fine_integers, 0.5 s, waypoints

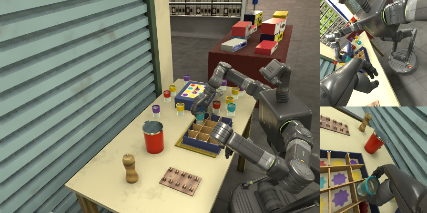R 464 -155 124, 1 -1 -100, 96 26 1, 50, tips 15 13 124, 24 78 125, 6 78 126, -10 42 56, -22 41 51. L 402 297 192, 0 0 -100, 47 88 0, 10, tips 14 -35 124, 24 -60 125, 6 -59 125, -10 -40 66, -22 -39 60. Base. Camera 658 1107 970, 4 -85 -52, -100 1 -8
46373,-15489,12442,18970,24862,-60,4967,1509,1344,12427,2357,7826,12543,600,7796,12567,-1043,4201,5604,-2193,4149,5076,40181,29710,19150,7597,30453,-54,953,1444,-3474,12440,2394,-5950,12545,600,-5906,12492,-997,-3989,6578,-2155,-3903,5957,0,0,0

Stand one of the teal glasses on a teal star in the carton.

46339,-15464,8572,19033,24911,2,3546,1616,2630,12330,2286,7207,12463,599,7161,12440,-1064,4224,5580,-2154,4148,5069,40142,29706,19108,7625,30516,-101,977,1446,-3452,12444,2393,-5956,12544,696,-5896,12495,-999,-3992,6593,-2135,-3903,5959,-14,-16,0
